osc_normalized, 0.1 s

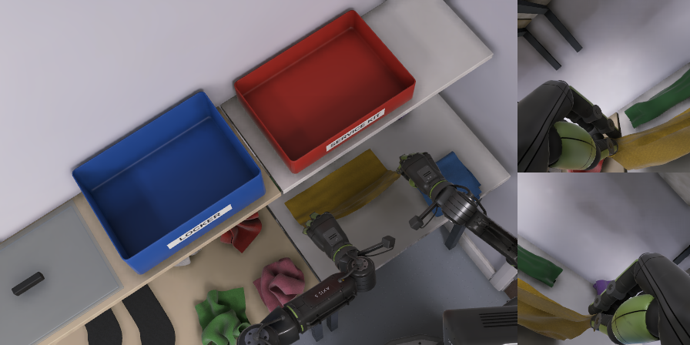R 525 -234 151, 47 -2 -88, 88 -2 47, 0, tips 13 39 125, 22 49 125, 4 50 126, -12 47 122, -27 49 109. L 528 20 152, 47 0 -88, -88 1 -47, 0, tips 16 -41 125, 24 -52 126, 5 -51 125, -13 -46 122, -28 -49 109. Base. Camera 50 321 1932, 36 -13 -92, -55 -83 -10

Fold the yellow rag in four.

[-0.049, -0.003, -0.050, 0.001, 0.025, 0.000, 1.00, 0.000, 0.000, 0.000, 0.000, 0.000, 0.000, 0.000, 0.000, 0.000, 0.000, 0.000, 0.000, 0.000, 0.000, 0.000, -0.042, -0.003, -0.050, 0.007, 0.025, 0.000, 1.00, 0.000, 0.000, 0.000, 0.000, 0.000, 0.000, 0.000, 0.000, 0.000, 0.000, 0.000, 0.000, 0.000, 0.000, 0.000, 0.000, 0.000, 0.000]
